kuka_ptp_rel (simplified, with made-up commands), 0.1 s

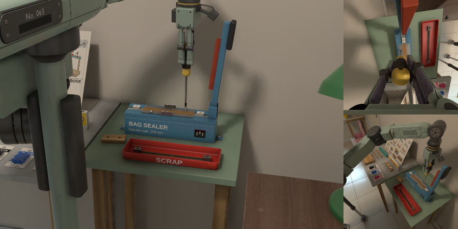R joints -25 112 83 74 70 101 38, 784 -155 250, 1 -2 -100, -100 1 -1, 30. Torso joints 613. Base. Camera -449 -498 642, 87 27 -41, 31 -95 3

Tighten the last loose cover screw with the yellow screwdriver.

PTP_REL {A1 -0.01, A2 0.87, A3 1.16, A4 -0.23, A5 -1.06, A6 -0.74, A7 -12.23}
GRIP(0.8)
